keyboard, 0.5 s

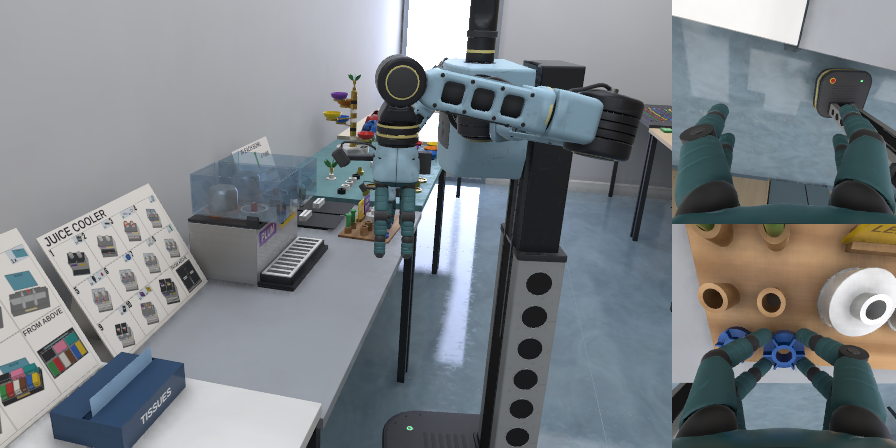R 172 639 1859, 0 100 0, 26 0 97, 24, tips 19 -20 130, 19 20 130, -19 22 130, -19 -22 130. L 89 299 823, 0 100 0, 8 0 100, 112, tips 19 66 131, 19 -66 131, -19 -66 131, -19 66 131. Base. Camera 677, 1 33 94, 100 -2 0

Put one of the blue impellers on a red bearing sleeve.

R> a69 r106 s39 e1 l2 x15 thumb 0 1 0 ring 0 1 0 L> d1
